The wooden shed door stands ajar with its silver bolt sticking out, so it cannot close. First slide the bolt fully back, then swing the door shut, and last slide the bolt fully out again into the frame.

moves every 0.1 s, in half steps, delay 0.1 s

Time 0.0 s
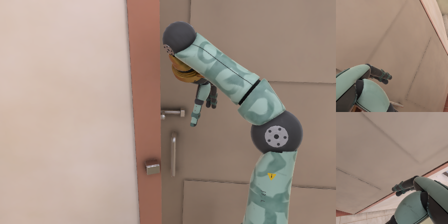C527 R603573368500600500550500587081t513490603i518589604m503590605e611562307 L519569385500600500450500413081t513510603i518411604m503411605e540554338

R501502494 L502500496
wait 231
L504504505507496495500t500497501i500503501m500503500
L509508516515492490500t500489501i500511501m500512500
R503502495 L515514526522488485500t500488501i500511501m500512500
L517518532527486483500t500487500i500512500m500512500
L516520534529486479500t500490500i500510500m500512500
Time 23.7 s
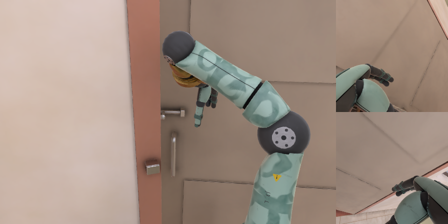C527 R603573368500600500549500587081t513490603i518589604m503590605e611562307 L521571389507599510455512411069t513502605i518421606m503420605e544554337

L513520534527484478500t500488500i500511500m500512500
L509520534526484478500t500488500i500511500m500512500
L507522533527484476500t500497500i500501500m500501500e522514519
L506524531527484476500t501488498i500507499m500504499e522514523
L505524532527486476500t500497500i500504500m500503500e514510517
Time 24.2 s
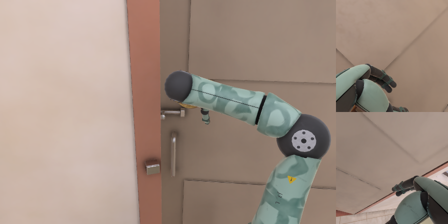C527 R603573368500600500550500587081t513490603i518589604m503590605e611562307 L524577400524590537474542413039t513486605i518435606m504435605e551556337

L504524531525486475500t500499500i500502500m500502500
L501524528525484475500t500491499i500507499m500505500
L499524527523484474500t500501500i500501500m500501500
L496524528523484474500t500492499i500507499m500503500
L495526527521484473500t500504500i500498500m500499500
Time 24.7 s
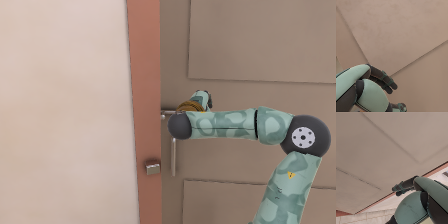C527 R603573368500600500550500587081t513490603i518589604m503590605e611562307 L525583410537571560500565424026t513479604i518441605m504439605e552558341

L493526526521484473500
L493526526521484473500m500499500
L491526525520484472500
L489526524520484472500
L486524522520484472500e487524541
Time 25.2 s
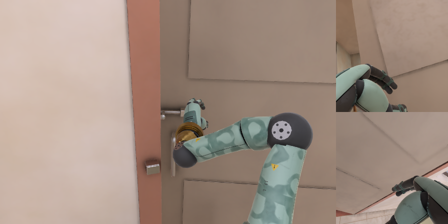C527 R603573368500600500549500587081t513490603i518589604m503590605e611562307 L524590419542546578529574440031t513482604i518439605m504438605e549561348

L484524521518482471500
L484526521516482470500
L482524520516482470500
L482524517515480472500
L482524517515480472500
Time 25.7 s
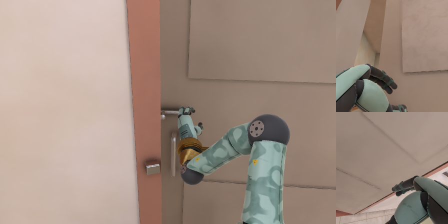C527 R603573368500600500549500587081t513490603i518589604m503590605e611562306 L519596427538521590558570459031t513482604i518439605m504438605e545567358

L482522517515480472500
L480520516513480471500
L478520515513478471500
L477520513513478471500
L477520513511478472500
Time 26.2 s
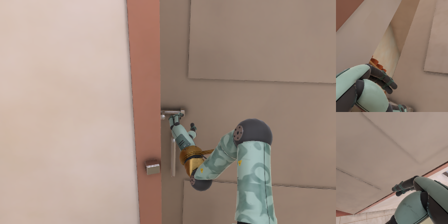C527 R603573368500600500550500587081t513490603i518589604m503590605e611562306 L513601433524501597580557479031t513482604i518439605m504438605e541573364

L477518513511476472500
L476514510511476472500
L476514510510476473500
L476514510509474475500
L475512509509474475500
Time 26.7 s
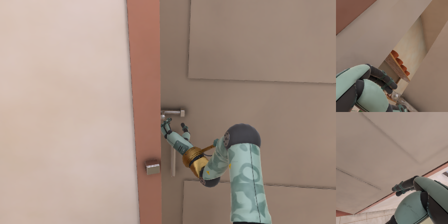C527 R603573368500600500550500587081t513490603i518589604m503590605e611561306 L505606438497486599595531507031t513482604i518439605m504438605e537578368

L476510507509474475500
L482506504506480480500
L490504501502486488500
L495500497
hold
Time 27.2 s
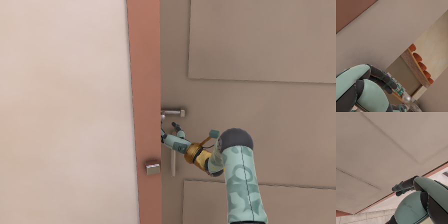C527 R603573369500600500550500587081t513490603i518589604m503590605e611561306 L499609441474484595595511528031t513482604i518439605m504438605e535581370

hold
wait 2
L502498496
L503496495
L504496493
L502496492
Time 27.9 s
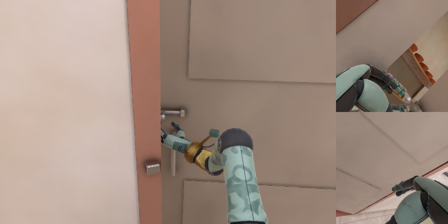C527 R603573368500600499550500587081t513490603i518589604m503590605e611561306 L499609440473484595595511529031t513482604i518439605m504438605e535581370

hold
hold
hold
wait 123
L501498498
L498496512
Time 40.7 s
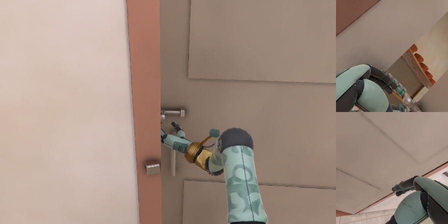C527 R603573368500600500550500587081t513490603i518589604m503590605e611561306 L499609440473484595595511529031t513482604i518439605m504438605e535581370

L493494526
L490492535
L491492538
L494494528
L496494516
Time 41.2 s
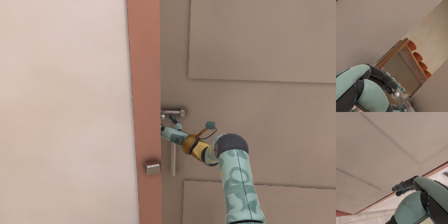C527 R603573369500600500549500587081t513490603i518589604m503590605e611561306 L497607449473483595595511529031t513482604i518439605m504438605e534586372

hold
hold
Lt500497500i500503500m500504500
Lt500496500i500504500m500505500
L500498496m500505500
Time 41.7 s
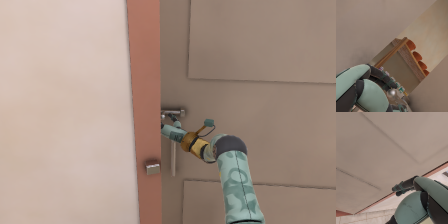C527 R603572368500600500550500587081t513490603i518589604m503590605e611561306 L496607451473484595595511529029t513481604i518440605m504440605e533587373

Lt500497500i500504500m500505500
Lt500497500i500504500m500505500
Lm500505500
L501498494t499497500i500504500m500505500
Lt499497500i500504500m500505500
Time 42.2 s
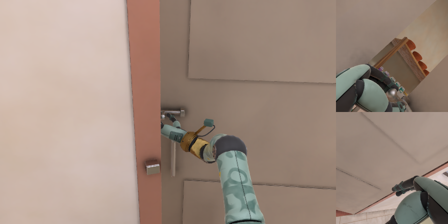C527 R603573369500600499550500587081t513490603i518589604m503590605e611561306 L496607451473484595595511529019t513477604i518445605m504447605e533588373

Li500504500m500500499
Lt500497500i500499500m500499499
Lt500497501i500498500
Lt500497500
Lt500496500
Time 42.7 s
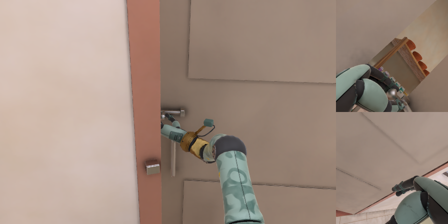C527 R603573369500600500549500587081t513490603i518589604m503590605e611561306 L496607451473484595595511529014t513473604i518446605m503447605e533588373

Lt500495500
Lm500500501
Lt500496500
Lt500498499i500503499m500502499
Lt501494497i500506498m500504498
L501498494t501492497i500507498
L510498494m500504499
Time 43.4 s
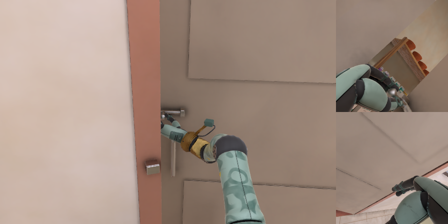C527 R603573368500600500550500587081t513490603i518589604m503590605e611561306 L496607451473484595595511529010t513469604i518446605m503447605e533588373

L522498493
L534500491i499506499
L544500490m500504498
L548498492i499507498
L545498492t500493497
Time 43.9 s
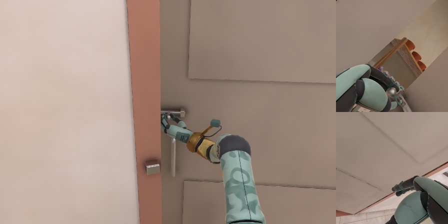C527 R602572368500600500549500587081t513490603i518589604m503590605e612561306 L502607451473484595595511529008t513467604i518447605m503447605e537587372

L531500494
L517500493
L509500496
hold
L507498495
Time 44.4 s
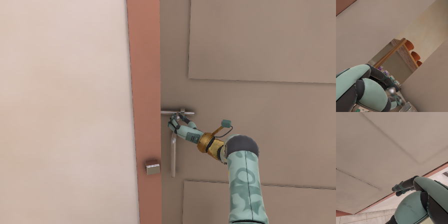C527 R602573368500600499549500587081t513490603i518589604m503590605e611561306 L508607450473484595595511529007t513466603i518446605m503447605e540587372

hold
Lt500496499i499509498m501505498
R504504493
hold
hold
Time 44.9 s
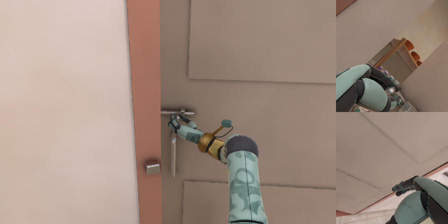C527 R602572369500600500550500587081t513490603i518589604m503590605e612561306 L509607450473484595595511529007t513465603i518446606m503447605e540587372

hold
hold
hold
Lm500506498
hold
hold
hold
hold
hold
Lt500497499m501506497
Li500510497
hold
hold
R505504491 Lt499497499i499509497
hold
hold
hold
hold
Lt500497499
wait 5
L507500490503498499500
L508498481503496499500
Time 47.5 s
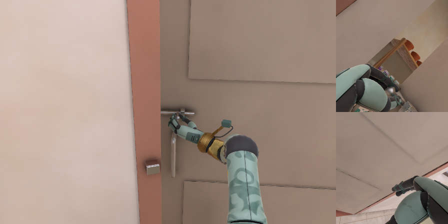C527 R602572369500600500550500587081t513490603i518589604m503590605e612561306 L509607450473484595595511529006t513466603i518446605m503448605e541587372

L507498470500494500500
L508498456501492498500
L508498443502490496500e510480490
L510498431502488496500
L513498416502486496500
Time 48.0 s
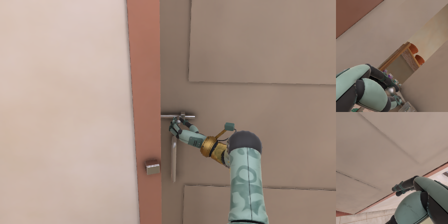C527 R602572369500600499550500587081t513490603i518589604m503590605e612561306 L509607442467483593594509534006t513466603i518446605m503448605e542582370

L515498408505484496500
L519498406505482496500
L521500407505480496500
L522500408505480496500e524482481
L526500410505480496500e538484475
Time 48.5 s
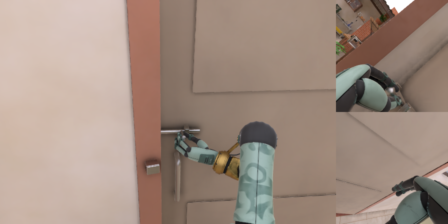C527 R602572368500600500550500587081t513490603i518589604m503590605e612561306 L512607418454483587588505547006t512466603i518446605m503448605e545573364

L529500409505480496500e548486469
L529500411505482496500i499508498e551490464
L529500420505482496500e546494466
L527500433504484497500e531496476
L521500448504488497500
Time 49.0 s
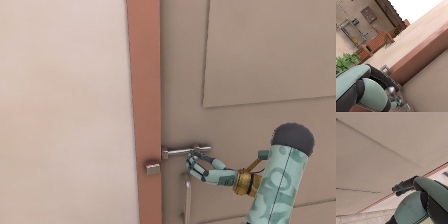C527 R603573368500600500550500587081t513490603i518589604m503590605e611562307 L518607394440482578579500561007t512466603i518447605m503448605e558569354

L516500461504490497500
L512502477i499508497
L510502481501494498500t500496499
L511500479
Li499507498
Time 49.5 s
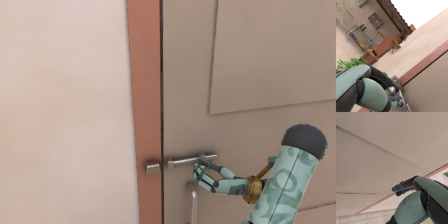C527 R602573370500600499550501587081t513490603i518589604m503590605e611562307 L521607387435482574575498566006t514467604i518447605m503449605e561568350

hold
R509504484
Lt498494498
hold
hold
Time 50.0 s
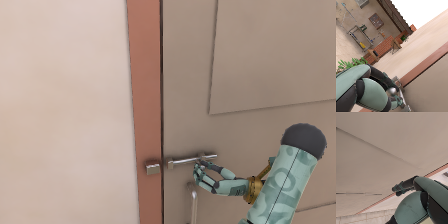C527 R602572369500600499550500587081t513490603i518589604m503590605e613561305 L521607386435482573575498566008t514468604i518447605m503448605e561567349

hold
hold
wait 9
R508508486
hold
R507506488
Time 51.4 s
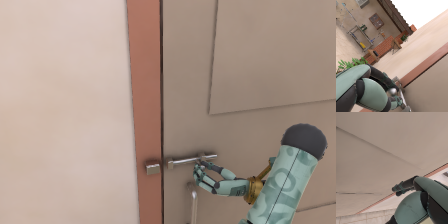C527 R602572369500600499549500587081t513490603i518589604m503590605e613560305 L521607386434482573575497566008t513467604i518447605m503447606e561567349

L509500487
hold
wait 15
R508508486
hold
hold
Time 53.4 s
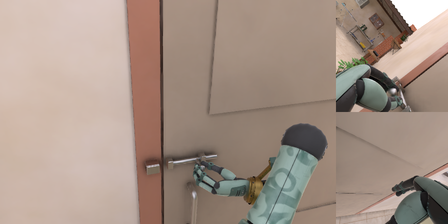C527 R602572369500600499549500587081t513490603i518589604m503590605e613560305 L521607386434482573575498566008t513468604i518447605m503447606e561567349

hold
hold
L500500484
L485500481
L468500478
L451502478t498489496i500504499m501504498
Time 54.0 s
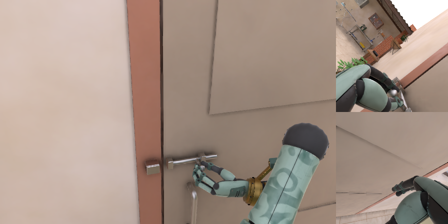C527 R604573369500600499550501587081t513490603i518589604m503590605e614560305 L520606385435482574575498566009t513471605i517449605m503448605e561567349

L442504478
L445504480
L461502484
L479502489
Lt497489496i500501499
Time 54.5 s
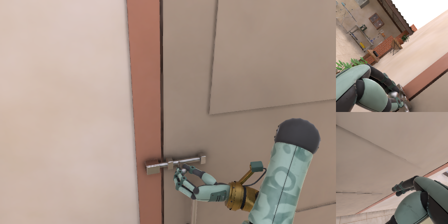C527 R602573368500600500549500587081t513490603i518589604m503590605e611561306 L508606381435482573575497566009t513472605i518451605m504449604e555565351

Lt498491497m500502499
L497502496t499497500i500501500m500501500
R495500493 L504502500t500501500i500500501m500499500
L504502500t500503500i500499500m500498500
Lt500504500i500497500m500497500
